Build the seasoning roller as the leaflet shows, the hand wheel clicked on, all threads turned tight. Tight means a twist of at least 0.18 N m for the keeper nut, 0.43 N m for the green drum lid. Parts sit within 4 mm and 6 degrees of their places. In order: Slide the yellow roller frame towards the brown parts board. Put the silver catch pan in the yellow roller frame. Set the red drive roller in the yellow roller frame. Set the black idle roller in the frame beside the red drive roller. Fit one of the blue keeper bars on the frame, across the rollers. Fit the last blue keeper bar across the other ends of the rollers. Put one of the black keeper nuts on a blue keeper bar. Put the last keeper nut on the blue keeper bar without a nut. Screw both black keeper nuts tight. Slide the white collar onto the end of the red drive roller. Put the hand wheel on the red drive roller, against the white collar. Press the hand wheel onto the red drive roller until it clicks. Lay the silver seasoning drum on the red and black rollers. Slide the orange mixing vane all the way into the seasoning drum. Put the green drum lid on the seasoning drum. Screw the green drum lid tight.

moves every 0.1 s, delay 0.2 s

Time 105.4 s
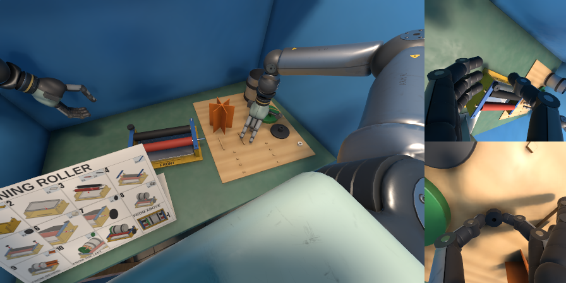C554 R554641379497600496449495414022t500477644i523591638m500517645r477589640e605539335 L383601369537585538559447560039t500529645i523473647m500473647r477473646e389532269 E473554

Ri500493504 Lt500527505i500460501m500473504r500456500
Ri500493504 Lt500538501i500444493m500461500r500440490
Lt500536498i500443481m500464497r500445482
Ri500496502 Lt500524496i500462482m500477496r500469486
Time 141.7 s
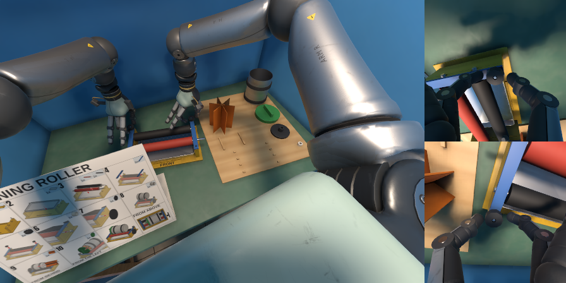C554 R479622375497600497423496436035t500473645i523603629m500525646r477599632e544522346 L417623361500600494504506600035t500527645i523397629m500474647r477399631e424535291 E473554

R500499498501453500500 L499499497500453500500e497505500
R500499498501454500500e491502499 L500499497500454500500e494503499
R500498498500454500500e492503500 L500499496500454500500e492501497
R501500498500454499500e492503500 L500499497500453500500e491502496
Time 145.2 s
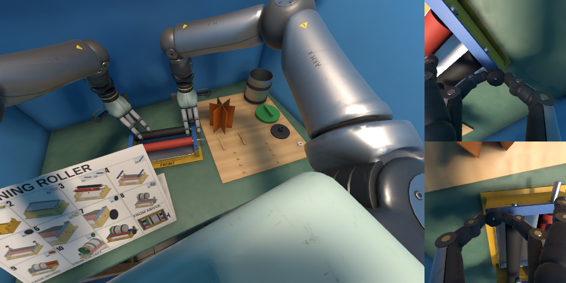C554 R480622375502600497520497402020t500478645i523589640m500516646r477587641e542527347 L417623361505600497414506550021t500521644i523413641m500482646r477411640e419531289 E473554

R501498499500547500500i500495503r500496503e503504501 L501498498500547500500i500503501e511504505
R501498499500546500500i500495502r500493504 L501498498500546500500e511506505
R501498499500547500500i500496502r500495503e503504501 L501499498500547500500i500503501r500501500e508505504
R501499498500547500500i500497501r500500499e503501501 L501498498501547500500e505503502
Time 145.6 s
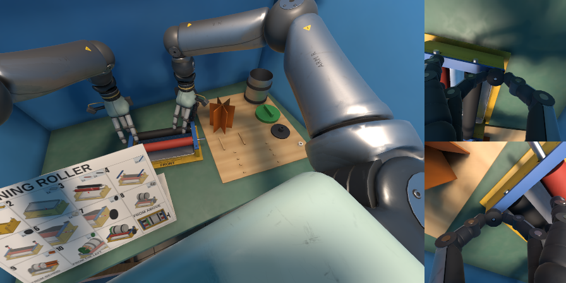C554 R479622375499600496452496412020t500478645i523585642m500516646r477587641e545528347 L417623361502600494466506594021t500521644i523419644m500482646r477412641e423530290 E473554

R501498498500547500500i500497501r500500499 L501498498501547500500m500519492r500501501e503503502
R501498498500547500500r500499500e503505502 L501499498500547500500r500504502e501502500
R501499498500547500500m500481492r500495502e502501500 L501499497500547500500e500500500
R501498498500547500500 L501498497500547500500r500501500e497501499
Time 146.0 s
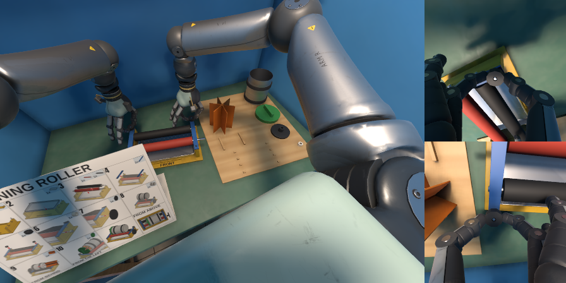C554 R479622376496600498404496472020t500478645i523579644m500516646r477583643e547529348 L417623361497600495543506590021t500520644i523422645m500482646r477413641e423530290 E473554

R501498497500547500500e501503501 L501498497500547500500r500501500
R501499497500545500500e500500500 L501499498500546500500r500503501e496499498
R501498497500543500500 L501498497501544500500
R501498497500536500500 L501498497500536500500r500504502
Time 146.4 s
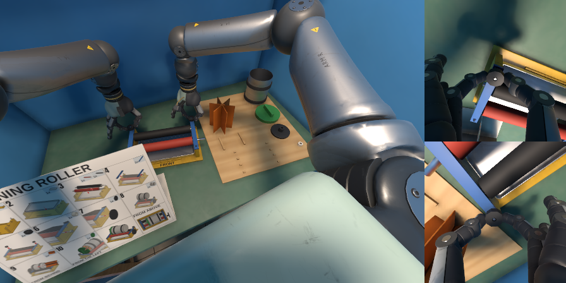C554 R480622376495600500406496534020t500478645i523578645m500516646r477579645e549529348 L417623361494600497587506548021t500520644i523422645m500482646r477417643e421528289 E473554

R501499498500527500500e497501500 L501498498500527500500
R500498498500515500500 L501498498500514500500
R500498497
hold
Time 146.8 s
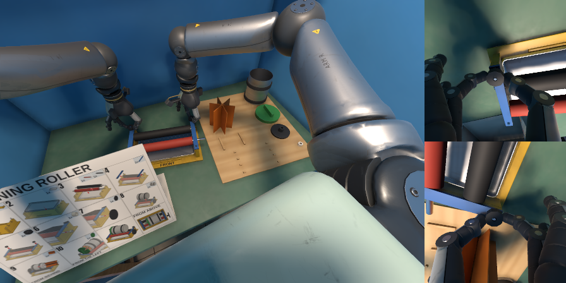C554 R480622376496600503444495582020t500479645i523578645m500517646r477578645e550530348 L417623361493600501599507487021t500520644i523422645m500482646r477421645e419525287 E473554

L501498497500500499500
hold
hold
Rt500509497m500485494 Lt500492497m500515494
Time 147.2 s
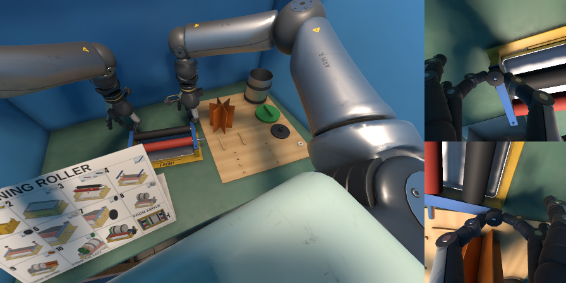C554 R480622376496600503448495585020t500479645i523578645m500517646r477578645e550530348 L417623361494600501598506483021t500520644i523422645m500482646r477422645e419525287 E473554

Rt500503499m500495498 Lt500497499m500505498
Rt500499500m500501500 Lt500501500m500499500
hold
Rt500499500 L500499498t500502500
Rt500498500m500500499 Lm500501499
Rt500497500m500502500 Lt500504500m500499499
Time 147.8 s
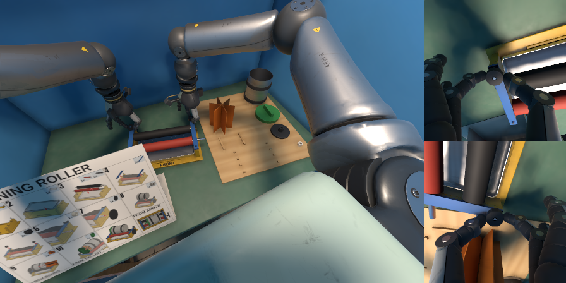C554 R480622376496600503448495585024t500478645i523578645m500519647r477578645e549530348 L417623361494600501598506483024t500521644i523422645m500479647r477422645e419524287 E473554

Rt500494500i500508496m500507499r500508496 Lt500505500i500492496m500495499r500492496
Rt500496500i500514492m500507500r500514492 Li500484491m500494500r500486492
Ri500514492m500504500r500514492 Li500483490m500496500r500486492
R500499499500498500500i500513492r500513492 L499499498500498500500i500485490m500499500r500487491
R499499499500489501500i500510493r500510493 L499499498500489500500i500490492r500488491
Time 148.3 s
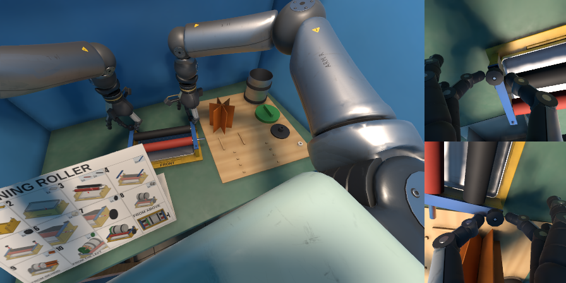C554 R480622376496600503448495585031t500474645i523581643m500523646r477582643e549530348 L417623361494600501598506483031t500525644i523419643m500477646r477418643e419525287 E473554

R499498499501478501500i500509494r500509493 L500499498501478500500i500493494
R500498499501467500500i500507495r500506495e495493498 L500499499501467501500r500494495
R500499499500458500500 L500499499500458500500i500497498
R499499499500455500500r500502498 L500500498500455500500
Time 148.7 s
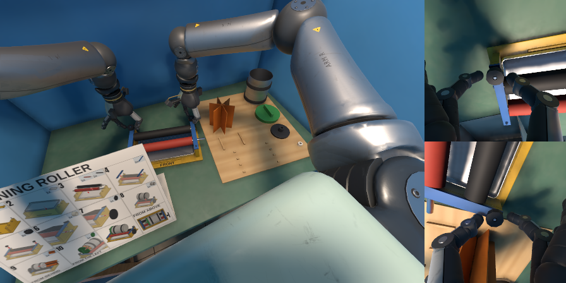C554 R480622376495600502434495575036t500473645i523598633m500526647r477598633e550529348 L417623361494600500600506499035t500527644i523400631m500474646r477400632e419526287 E473554

R499500499500455499500i500501499e489490496 L500499498500455500500r500499499
R499499498500453500500 L500499498500454500500
R500498498500453500500 L500499498500453500500e513513507
R500499498501454500500e490496498 L500500497500453500500e511506504
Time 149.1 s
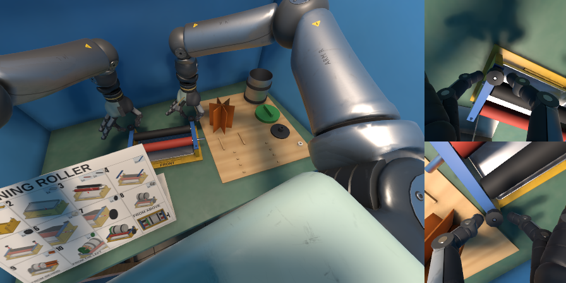C554 R479622376495600499402495520036t500472645i523601631m500526647r477602629e547525347 L417623361495600497580506560035t500527644i523397629m500474646r477398629e421532290 E473554

R500499498501453500500 L500499497500453500500
R500499498500454500500e490502499 L499499497500454500500e506506503
R499498498500454500500 L500500498500454500500e503504502
R500499498500453500500e490503500 L500499497500453500500e500503500
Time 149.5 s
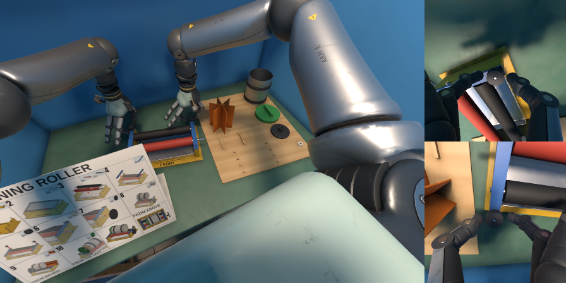C554 R479622375497600497413496451036t500472645i523601631m500526647r477602629e544521345 L417623361498600494521506598035t500527644i523397629m500474646r477397629e423535291 E473554

R500499498501454500500 L500499496500454500500e496502499
R500500497500454500500e491503500 L499499497500454500500e495501498
R500498498500453500500 L500499497500454500500
R501499498501454500500e492502500 L500500497500454500500e492504498
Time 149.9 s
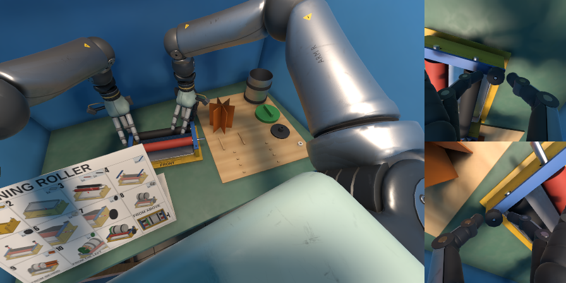C554 R479622375500600496465496406036t500472645i523601631m500526647r477602629e542521345 L417623361503600494453506588035t500527644i523397629m500474646r477397629e422535291 E473554

R501499499501453500500 L500501497500453500500e490500496
R501500498500454499500e493502499 L500499497500454500500
R500498498500457500500e495503500 L500499497500457500500e491502497
R500499498500464500500 L500499497500464500500
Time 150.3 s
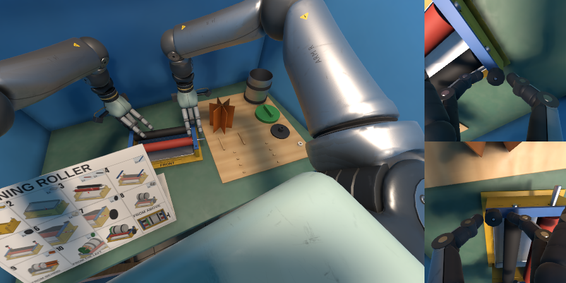C554 R480622375502600497526497404036t500472645i523601631m500526647r477602629e540520344 L417624361505600497410506544035t500527644i523397629m500474646r477397629e417534289 E473554

R501499499501473500500e497501500 L500499498500473500500
R501499499500486500500 L501499498500485500500
R501500499500495500500 L500499498
hold
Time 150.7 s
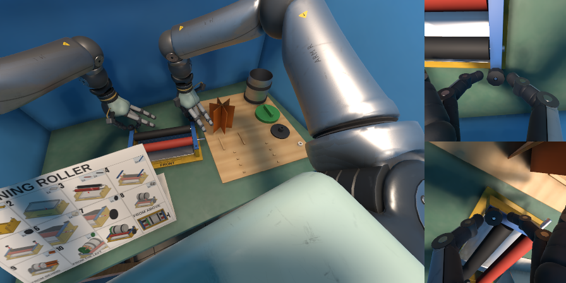C554 R480622375504600500576497435036t500472645i523601631m500526647r477602629e540520344 L417623361506600500401506487035t500527644i523397629m500474646r477397629e413535287 E473554

hold
hold
R500500499
hold
R501500499
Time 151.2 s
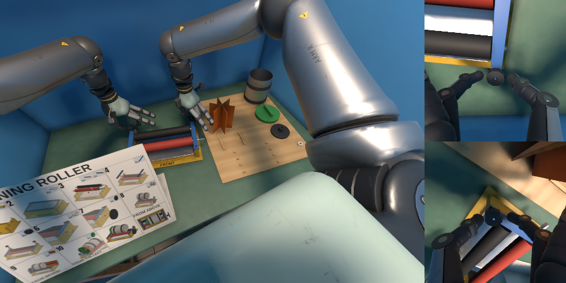C554 R480622375504600500581497441036t500472645i523601631m500526647r477602629e540520344 L417623361506600501402506479035t500527644i523397629m500474646r477397629e413535287 E473554

hold
hold
R500499499t500502500m500498500 Lm500501500
Rt500505500m500495500 Lt500496500m500504500
hold
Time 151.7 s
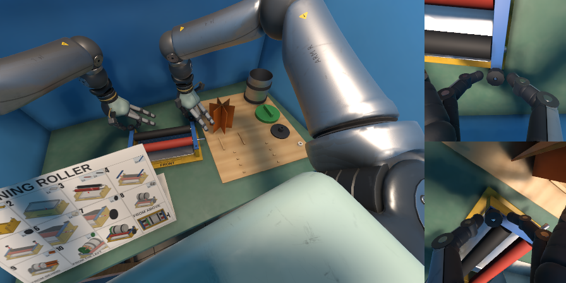C554 R480622375504600500581497441035t500472645i523601631m500526647r477602629e540521344 L417623361506600501402506479035t500527644i523397629m500474646r477397629e413535287 E473554

Rt500505500m500495500 Lt500496501m500504501
Rt500499500m500495500 Lt500496501m500504501
Rt500499500m500495500 Lt500496500m500505500
Rt500501500m500499500 Lt500499500m500506500
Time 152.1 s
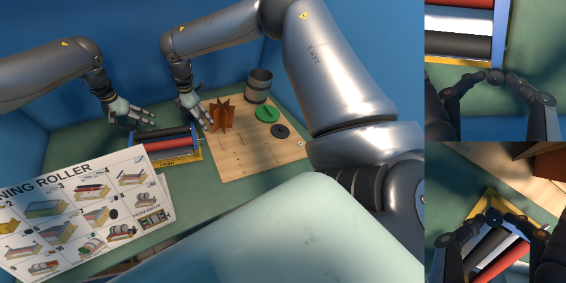C554 R480622375504600500581497441027t500476645i523601631m500520647r477602629e540521344 L417623361506600501402506479028t500523645i523397629m500478647r477397629e413535287 E473554

Rt500518494i500499500m500478490r500498502 Lt500493498m500512496r500501501
Rt500532485i500497503m500459475r500496504 Lt500477490i500503502m500534482r500505504
Rt500532485i500494505m500459474r500494505 Lt500463479i500506505m500550463r500506505
R501499499500502500500t500532483i500494505m500457471r500494505 L500499498500502500500t500460475i500506505m500553457r500506505
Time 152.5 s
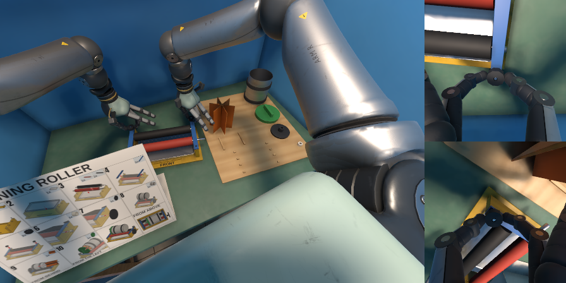C554 R480622375504600500581497441022t500477645i523599632m500517646r477602630e540521344 L417623361506600501402506479023t500522645i523398629m500481647r477398629e413535287 E473554

R501498499500510500500t500534481i500493505m500453466r500494505 L501498498501510500500i500506505m500553457r500506505
R501497500500521500500t500537478m500450460r500493505 L502498498501521500500i500506505r500506505
R501497500501533500500t500537477i500496503m500449459r500493505 L501498498500533500500t500463477i500507505r500507505
R503498502501542500500t500537478r500493504 L501498498500541500500i500507505r500507504
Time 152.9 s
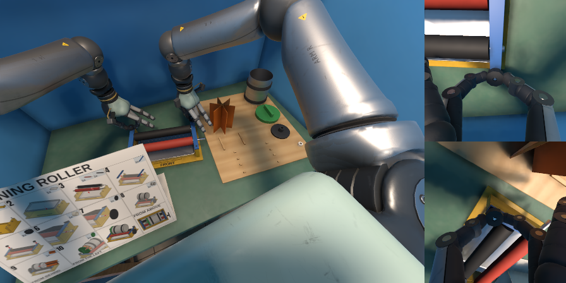C554 R479622375504600499575497434018t500480644i523591638m500516645r477595635e540521345 L417624361506600501401506489019t500519644i523405635m500482646r477405635e413535287 E473554

R504498502500546500500m500450459r500493504 L502498498500544501500i500504503r500506504
R505498501500548500500r500493504 L501498498500546501500i500504502r500507504
R506498500500548499500r500493504e504506502 L501498498500547501500i500501501r500507504
R506498499500548499500e502501501 L501498498500546500500r500504502e513501504
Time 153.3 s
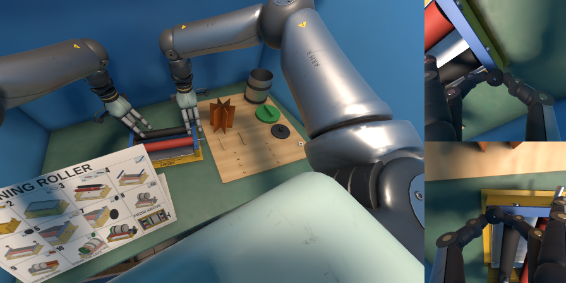C554 R479622375502600497523497403016t500481643i523589640m500515645r477586641e542526346 L418624361505600497413506548019t500519644i523411640m500482646r477413641e418533288 E473554

R506498498500547499500e504504502 L501498497501545500500i500502501r500503501e512505505
R507498497500548499500e505502501 L501498497501546500500i500501500r500503501e510506505
R506498496500547499500r500498501e505503501 L501498497501546501500e510504504
R506498495500547499500e505506502 L501497497501546501500i500502501r500503501e508505504
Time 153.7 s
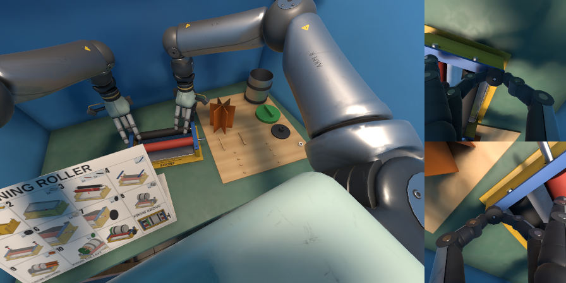C554 R479623376499600497455496411016t500481643i523589640m500515645r477581644e544528347 L418624361502600494464506593019t500519643i523413641m500482646r477419644e422531289 E473554

R506498494499547500500e504503501 L501498497501546500500i500505502e506505504
R504498494499547500500e504503501 L501498497500546500500e504502502
R503497494499546500500e502504501 L500497497501546500500i500504502e502501501
R501497494500544500500e501501500 L500498497500543500500i500505502m500553456e499502500
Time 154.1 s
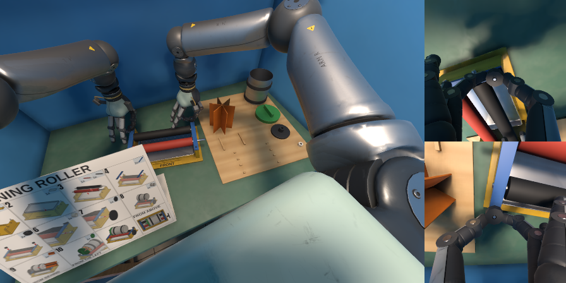C554 R480622376496600498408496461016t500481643i523589640m500515645r477579645e547528347 L418624361498600494533506594019t500519643i523417643m500482646r477422645e423531289 E473554

R500497494500536500500e499503501 L499498496500535500500
R499497495500528500500e498504501 L499498496500527500500e499503500
R498497495500515500500 L499498497501515500500e499506501
R497497495500506500500
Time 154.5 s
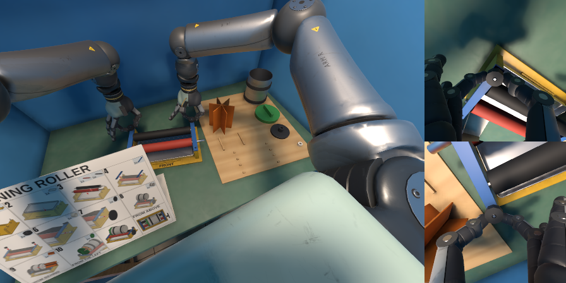C554 R480623376495600500402495518015t500482643i523589640m500514645r477579645e549529347 L417624361495600496579506561019t500519644i523422645m500482646r477422645e422529289 E473554

hold
L499498496500501499500
hold
hold
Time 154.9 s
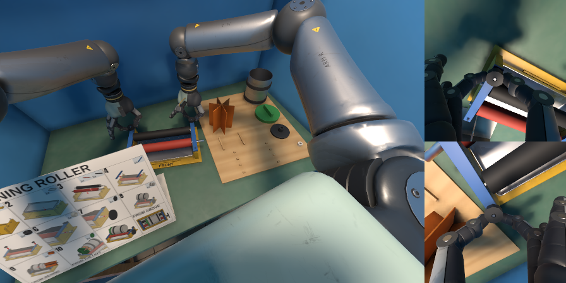C554 R480622376496600500404496527014t500482643i523589640m500514645r477579645e549529348 L417624361494600497584506554019t500519644i523423645m500482646r477422645e421529289 E473554

hold
Rt500533479m500459464r500499500
Rm500463468
Rt500491505i500503498m500511507r500506497
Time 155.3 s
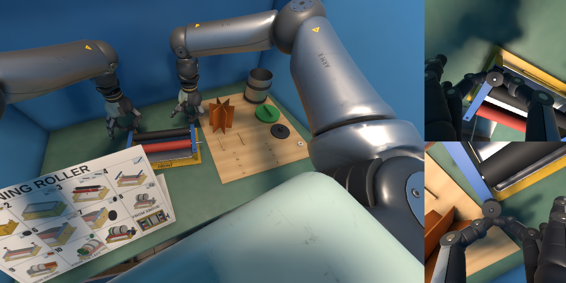C554 R481623376496600500404496527000t500490640i523589640m500501640r477579645e549529347 L417624361495600497584506554019t500519643i523423645m500482646r477422645e420529288 E473554

R495496493499505501500t500494505i500514489m500508507r500524484 L499497497500506500500
R496496493499513501500t500497504m500510506e496500500 L499497497500513500500
R498499494499517500500t500501502e495497499 L499497497500517500500
R499500494500517500500t500503501e496498499 L499498498501518500500e500504501
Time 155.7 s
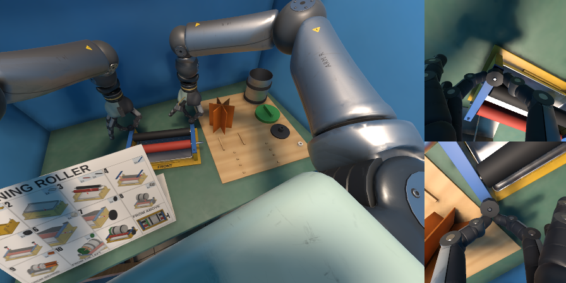C554 R480622376495600500406495533004t500485644i523596635m500507646r477592638e549529348 L417624361495600497587506549019t500519644i523423645m500482646r477422645e420529288 E473554

R498500495500512500500t500504501m500502500 L500498498501513500500
R497500495t500505500
Rt500505500
R500499499500500500500t500506500 L500499498500500500500
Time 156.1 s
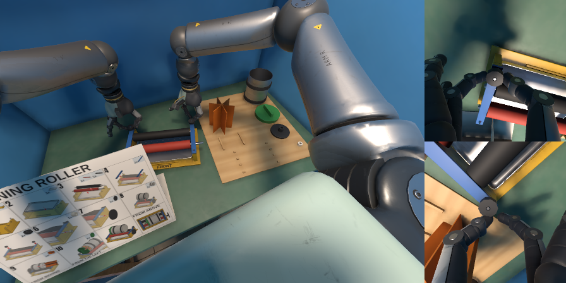C554 R481622376496600501414496551006t500488645i523603629m500511647r477602629e549528348 L417624361494600499595506532019t500519644i523423645m500482646r477422645e419529288 E473554

Rt500517491i500498502m500475487r500498502
R499499498t500530480i500495504m500456468r500496504
Rt500536471i500492506m500450453r500494505
Rt500533473i500493505m500453456r500494505
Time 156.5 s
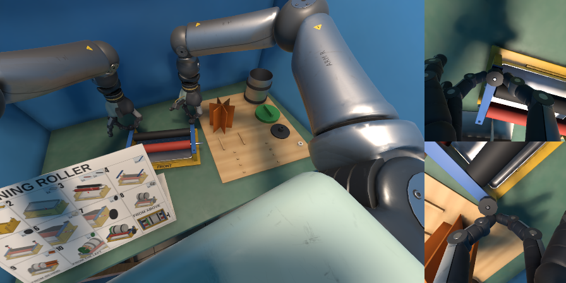C554 R481622377496600501414496551000t500494644i523602630m500506645r477601630e550528348 L417624362494600498594507533019t500519643i523423645m500482646r477422645e420529289 E473554

Ri500494504m500454456r500494504
Rt500524480i500498502m500461466r500498502
Rt500502494i500504497m500487490r500503498
Rt500478501i500508493m500517502r500507494
Rt500473502i500508493m500527504r500506494
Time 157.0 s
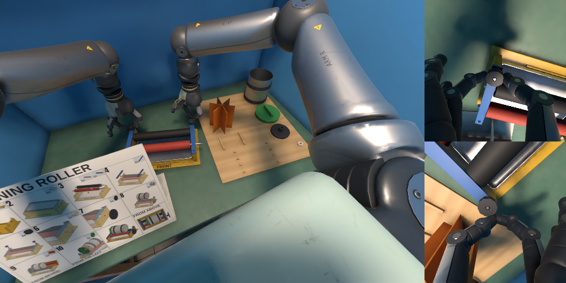C554 R481622377496600501414496551000t500495642i523593636m500505644r477594636e550528348 L417624362494600498594507533019t500519643i523423645m500482646r477422645e421529289 E473554

Rt500476503r500504496
Rt500482502i500503498m500515502r500502498
Rt500494501m500505500
Rt500499501m500501500
